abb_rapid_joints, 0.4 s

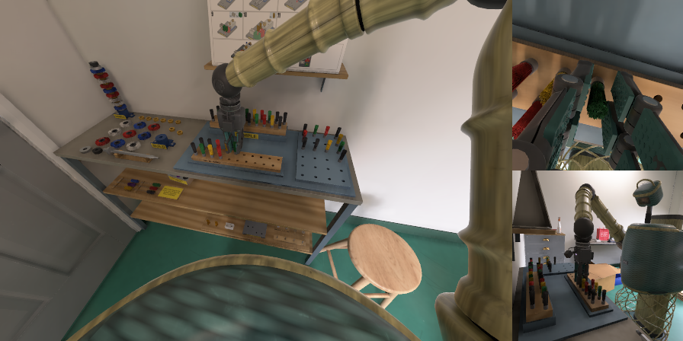R joints 133 -1 58 99 -45 -59 72, 603 227 76, 1 0 -100, 4 -100 0, 20. Torso joints 418. Base. Camera 127 20 486, 66 17 -73, 25 -97 0
MoveAbsJ [133.4,-1.4,57.6,99.0,-44.9,-59.3,71.8], vmax, fine, tool0;
g_MoveTo 20.5;
Set_torso [417.7];
Set_base [0.0,0.0,0.0];

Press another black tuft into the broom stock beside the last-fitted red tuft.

MoveAbsJ [135.3,0.4,60.0,97.8,-43.3,-63.6,70.7], vmax, fine, tool0;
